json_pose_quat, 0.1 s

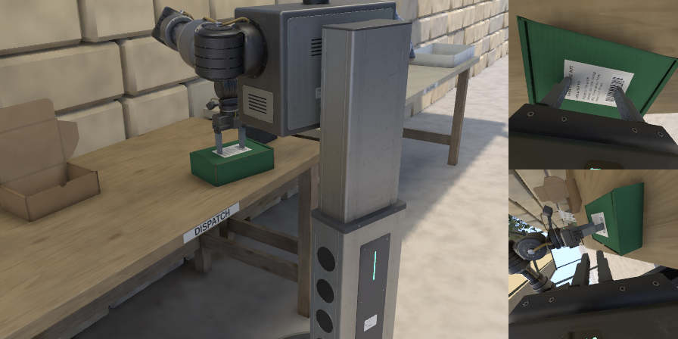R 469 -206 168, -2 94 -34, 0 -34 -94, 14. L 485 -24 88, 1 0 -100, 3 -100 0, 80. Base. Camera -861 831 645, 76 -53 -37, -58 -81 -3
{"right": {"position": [0.469, -0.206, 0.168], "rotation": [0.573, -0.819, -0.009, 0.009], "gripper": 0.014}, "left": {"position": [0.485, -0.024, 0.088], "rotation": [0.000, -1.000, -0.013, -0.004], "gripper": 0.080}, "base": [0.000, 0.000, 0.000]}

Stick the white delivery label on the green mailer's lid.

{"right": {"position": [0.470, -0.206, 0.167], "rotation": [0.574, -0.819, -0.010, 0.009]}, "left": {"position": [0.484, -0.023, 0.085], "rotation": [0.000, -1.000, -0.013, 0.000]}}
